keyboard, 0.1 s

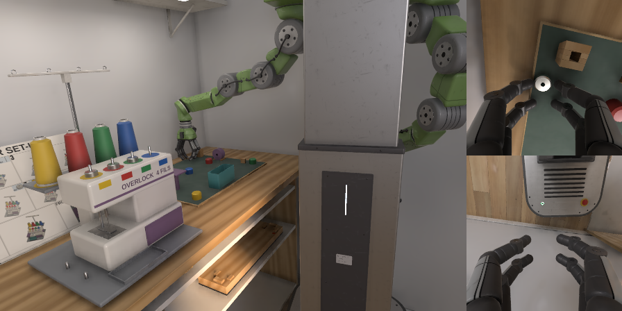R 572 586 1144, 0 100 0, -92 0 40, 40, tips 18 -28 146, 18 28 147, -18 28 147, -18 -28 147. L -252 412 1467, -2 100 -2, 92 1 -39, 31, tips 18 22 146, 18 -25 147, -18 -20 145, -18 19 145. Base. Camera 1236, -2 27 96, 100 7 0

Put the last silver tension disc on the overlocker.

L> x16
